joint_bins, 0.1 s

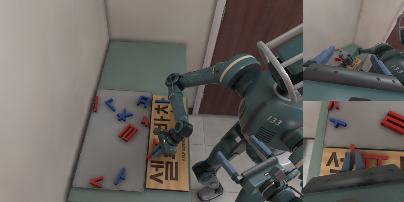R joints 45 40 -67 121 -159 93 81, 462 -164 869, 57 -12 -81, -23 -97 -1, 11. L joints 49 37 0 122 -61 75 -13, 346 124 1291, 5 -100 -7, -100 -5 0, 110. Torso joints 401. Base. Camera 744 367 1946, -29 -58 -76, -91 42 2

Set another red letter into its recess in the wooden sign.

131 121 121 124 126 138 144 0 127 128 128 129 128 128 128 255 129 128 128 128
